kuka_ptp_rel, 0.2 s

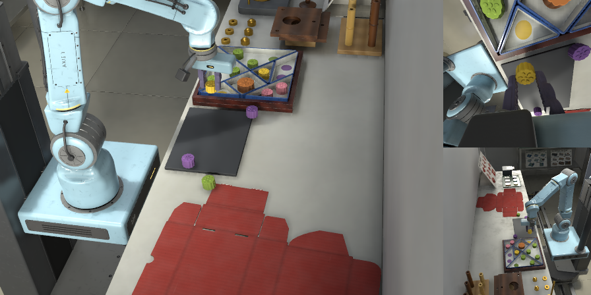R joints -5 -1 22 120 -15 71 -79, 352 164 88, -3 6 -100, 99 -11 -4, 28. Torso joints 290. Camera 694 -1077 942, -19 75 -64, 98 20 -6

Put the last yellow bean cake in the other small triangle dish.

PTP_REL {A1 -3.53, A2 4.13, A3 3.17, A4 -3.16, A5 -4.99, A6 -0.30, A7 5.31}
GRIP(28.0)
